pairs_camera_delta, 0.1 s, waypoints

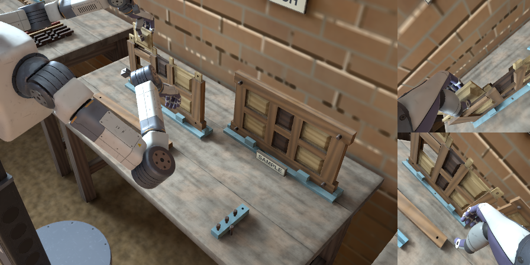R -129 -90 1472, -1 75 66, 54 -55 63, 42, tips 15 18 124, 21 75 125, 4 75 125, -13 76 122, -28 78 109. L -218 -392 1642, -3 77 64, -78 38 -50, 12, tips 15 -32 124, 21 -59 125, 4 -58 125, -13 -57 122, -27 -55 109. Base. Camera 1098, 1 -75 -66

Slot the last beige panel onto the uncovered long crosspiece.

R: position x=+0 y=-1 z=+1 rotation rx=+0.6 ry=+0.6 rz=-0.5 thumb thumb_x=+0 thumb_y=+0 thumb_z=+0 index index_x=+0 index_y=+0 index_z=+0 middle middle_x=-1 middle_y=+0 middle_z=+0 little little_x=+0 little_y=+0 little_z=+0 | L: position x=+0 y=+3 z=+0 rotation rx=+0.6 ry=-0.2 rz=-0.6 grip=-12 thumb thumb_x=-1 thumb_y=-19 thumb_z=-7 index index_x=+0 index_y=+10 index_z=-4 middle middle_x=+0 middle_y=+4 middle_z=-2 ring ring_x=+0 ring_y=+3 ring_z=-1 little little_x=+0 little_y=+0 little_z=+0 | base forward=+0 left=+0 turn_left=+0.0
